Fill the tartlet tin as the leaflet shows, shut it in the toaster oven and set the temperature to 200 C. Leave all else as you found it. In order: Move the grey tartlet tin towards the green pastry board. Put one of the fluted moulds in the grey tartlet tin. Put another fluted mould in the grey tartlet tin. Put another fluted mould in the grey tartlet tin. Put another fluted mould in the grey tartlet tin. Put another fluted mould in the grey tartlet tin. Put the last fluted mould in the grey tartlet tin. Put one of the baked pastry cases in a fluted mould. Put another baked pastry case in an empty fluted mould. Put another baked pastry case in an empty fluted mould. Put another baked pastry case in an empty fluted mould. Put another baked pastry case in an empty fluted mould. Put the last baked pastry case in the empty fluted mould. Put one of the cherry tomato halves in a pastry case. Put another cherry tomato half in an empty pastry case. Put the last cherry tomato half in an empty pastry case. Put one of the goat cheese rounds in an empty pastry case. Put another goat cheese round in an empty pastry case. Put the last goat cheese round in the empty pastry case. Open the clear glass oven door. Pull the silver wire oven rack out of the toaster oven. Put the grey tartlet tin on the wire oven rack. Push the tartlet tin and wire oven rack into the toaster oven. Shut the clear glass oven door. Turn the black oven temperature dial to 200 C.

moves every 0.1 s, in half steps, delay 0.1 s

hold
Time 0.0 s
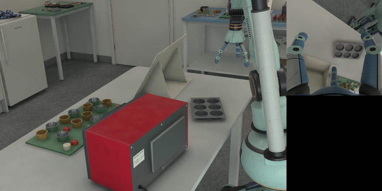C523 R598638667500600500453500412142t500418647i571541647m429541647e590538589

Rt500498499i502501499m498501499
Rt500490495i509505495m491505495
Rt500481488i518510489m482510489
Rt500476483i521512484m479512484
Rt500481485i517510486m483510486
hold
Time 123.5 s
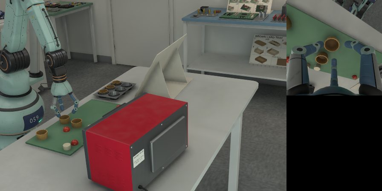C523 R396675619500600501553499585063t500461646i534520646m466519646e362539652

R497502492
hold
R498500499
hold
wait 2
R500514504
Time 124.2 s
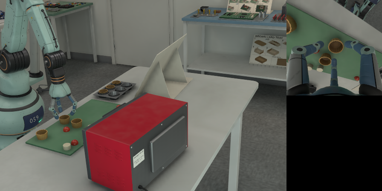C523 R396675619500600500553500585063t500461646i534520646m466519646e362540652

R501526507
R502526505
R501520503
R500510500
hold
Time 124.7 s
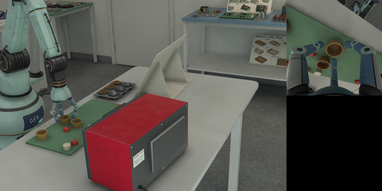C523 R396681620500600500553500585063t500461646i534520646m466519646e366542649

hold
Rt500505500i495497500m505498500
Rt500511500i490494500m510495500
Rt500511500i490494500
Rt500511500i490494500m510494500
Rt500500499i499499500m501500500
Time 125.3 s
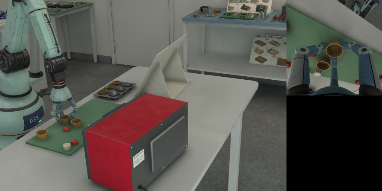C523 R396681620500600500553500585046t500470647i527515647m473516646e366542649

Rt500503498i495497497m505497498
R500502500t500505497i492495496m508496496
Ri492496497m507496497
hold
Rt500505499
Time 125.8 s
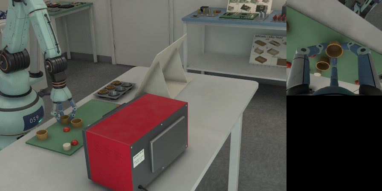C523 R396681620500600500553500585043t500470646i526515646m474515646e366542649

hold
R500494500i494496498
R502470501
R506448507
R521450532500504500500
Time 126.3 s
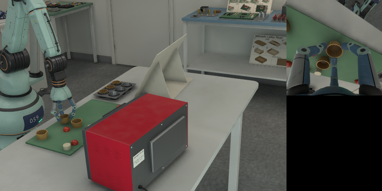C523 R397675620500600500553500585043t500471646i525515646m474515646e362539653

R540468561500508500500
R553486578500510500500
R559496584503512499500
R558500586503512499500
R559500589503512499500
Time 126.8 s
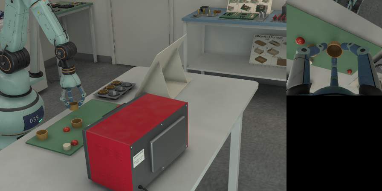C523 R408670638500600499560501580043t500471646i525514646m474515646e361538659

R558500586503512499500
R558502586503512499500
R558502586503512499500
R558502586503512499500
R558502586503512499500
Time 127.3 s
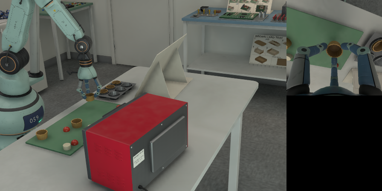C523 R424670662500600499569501573042t500471646i525514646m474515646e370541663

R558502586502510501500
R558500586502510501500
R558500586503512499500
R557502588503512499500
R558502586501512498500i496496498m505495498
